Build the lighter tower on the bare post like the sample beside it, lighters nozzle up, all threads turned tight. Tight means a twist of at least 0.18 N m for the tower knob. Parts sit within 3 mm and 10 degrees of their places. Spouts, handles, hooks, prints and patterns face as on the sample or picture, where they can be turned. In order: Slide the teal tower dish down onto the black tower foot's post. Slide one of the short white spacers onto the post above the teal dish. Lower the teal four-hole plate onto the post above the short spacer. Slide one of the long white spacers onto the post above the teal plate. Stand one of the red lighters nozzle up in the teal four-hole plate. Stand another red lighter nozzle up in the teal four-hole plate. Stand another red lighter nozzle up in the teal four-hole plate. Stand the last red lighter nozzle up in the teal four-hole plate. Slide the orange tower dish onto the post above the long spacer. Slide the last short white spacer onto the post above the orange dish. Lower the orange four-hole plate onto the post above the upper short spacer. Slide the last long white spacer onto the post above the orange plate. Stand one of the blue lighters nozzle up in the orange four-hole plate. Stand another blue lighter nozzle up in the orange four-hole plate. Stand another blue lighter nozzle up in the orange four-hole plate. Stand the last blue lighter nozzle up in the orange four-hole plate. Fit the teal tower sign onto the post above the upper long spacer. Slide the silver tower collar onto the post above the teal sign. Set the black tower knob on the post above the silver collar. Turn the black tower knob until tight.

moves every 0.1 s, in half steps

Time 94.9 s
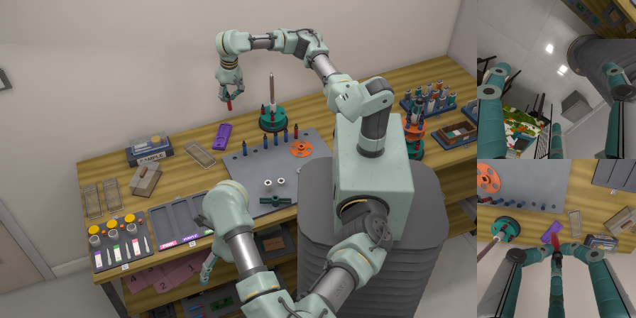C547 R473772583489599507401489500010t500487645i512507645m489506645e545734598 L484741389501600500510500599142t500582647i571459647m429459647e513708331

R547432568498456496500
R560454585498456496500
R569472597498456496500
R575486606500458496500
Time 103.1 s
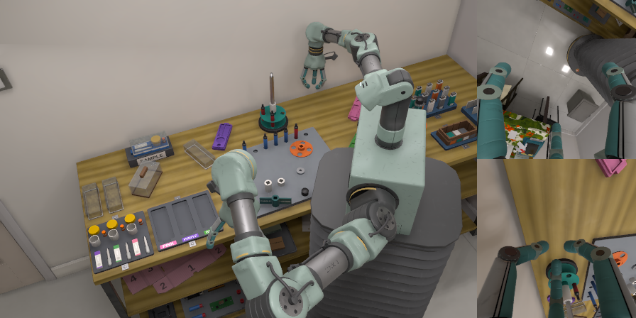C547 R565826659495599487475486404029t500478646i519511646m480511646e602749606 L489741413500600500529500596142t500582647i571459647m429459647e506708349

B478488458
B489494477
hold
hold
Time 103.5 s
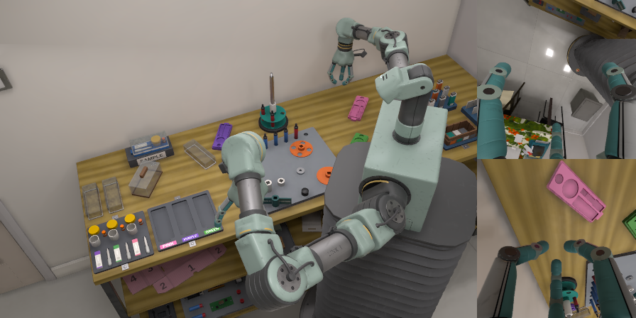C547 R587825661493599488468486406029t500478646i519511646m480511646e620749606 L492741423500600500536500593142t500582647i571459647m429459647e504708358

hold
hold
hold
hold
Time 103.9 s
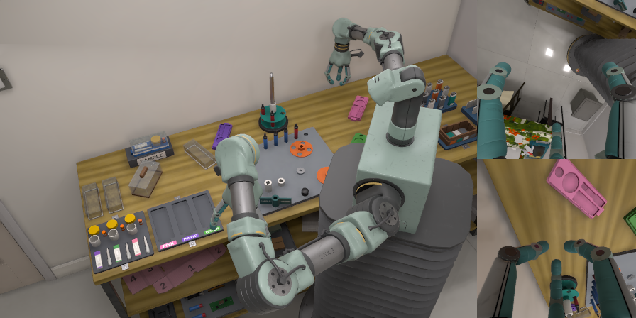C547 R585825661494599488468486406029t500478646i519511646m480511646e619749606 L490742422501600500536500593142t500582647i571459647m429459647e503708358

hold
hold
hold
hold
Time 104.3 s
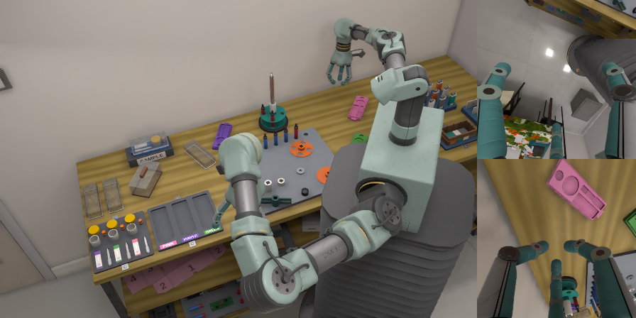C547 R586825661494599488468486406029t500478646i519511646m480511646e619749606 L491741423501600500536500593142t500582647i571459647m429459647e503708358

hold
R481496485502494502500i499500500
R456496469504486504500t500504499i495497498m505497498
R425496452505476508500t500501500i499500500m502499500
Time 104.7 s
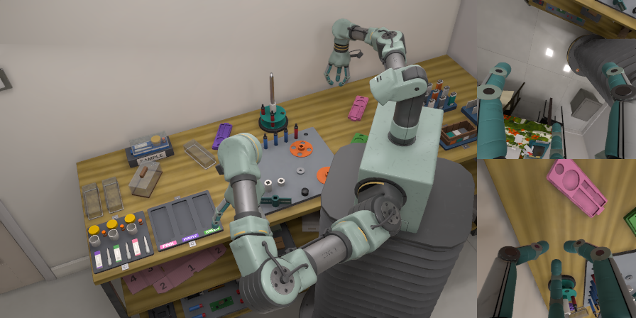C547 R583825659493599488471487405027t500478646i518510646m481511646e620749606 L491741423501600500536500593142t500582647i571459647m429459647e503708358

R408496441505472510500t500504499i495497498m505497498
R396496436505470510500t500499501i502501501m499501501
R395496432507468511500
R397496430507468511500
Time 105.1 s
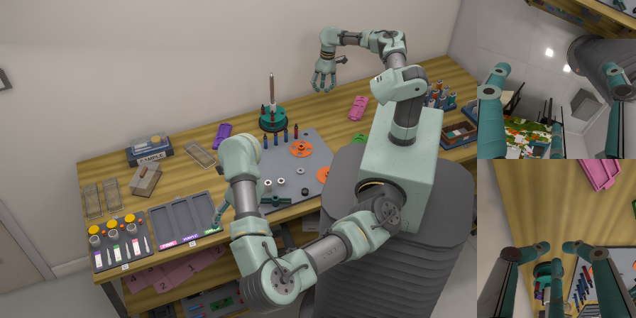C547 R565825648490599490490489401024t500480647i517510646m483510646e620748606 L490741422501600500536500593142t500582647i571459647m429459647e503708358

R403494425507466511500
R410494417509466511500
R418494408509466511500
R429496399509466511500
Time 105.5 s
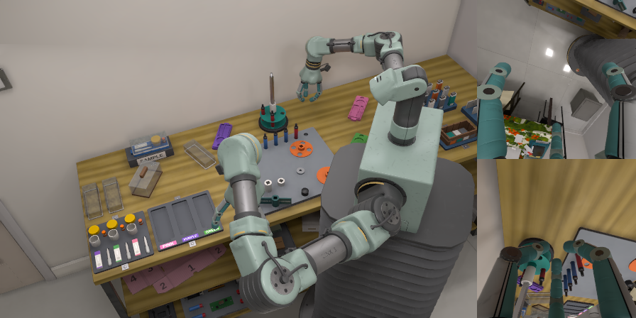C547 R548825634485599493512495401026t500479647i518510646m482510646e618750607 L491741423501600500536500593142t500582647i571459647m429459647e503708358

R442496391509466511500
R454496388509466509500
R466496389509470509500
R477496408508476507500
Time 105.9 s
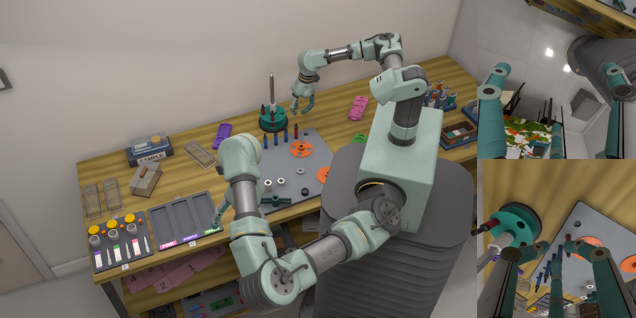C547 R538825614481598496533503406026t500479647i518510646m482510646e618750607 L491741422501600500536500593142t500582647i571459647m429459647e503708358

R487496431506482506500e492496501
R495496462e494494502
Re494496502
hold
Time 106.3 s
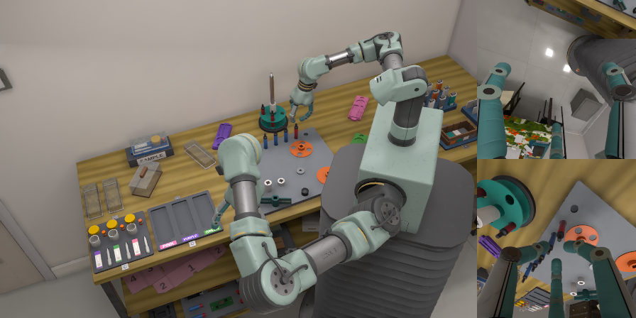C547 R536825605478598497540506409026t500479647i518510646m482510646e617749607 L490741422501600500536500593142t500582647i571459647m429459647e503708358

hold
hold
hold
hold
R502500498
